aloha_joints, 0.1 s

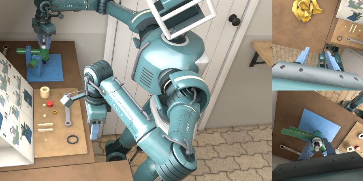R joints 74 64 -68 87 -97 98 163, 483 -408 134, -1 0 -100, -62 78 0, 41. L joints 111 66 -81 118 111 -110 57, 355 280 294, 0 0 -100, 1 -100 0, 56. Torso joints 423. Base. Camera 496 950 1040, -27 -72 -64, -96 22 16
[1.931, 1.149, -1.420, 2.057, 1.942, -1.912, 0.994, 0.50, 1.300, 1.113, -1.189, 1.522, -1.698, 1.709, 2.851, 0.37, 0.423, 0.000, 0.000, 0.000]

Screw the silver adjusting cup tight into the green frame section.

[1.931, 1.148, -1.420, 2.058, 1.942, -1.912, 0.995, 0.50, 1.304, 1.110, -1.191, 1.515, -1.693, 1.711, 2.382, 0.37, 0.423, 0.000, 0.000, 0.000]
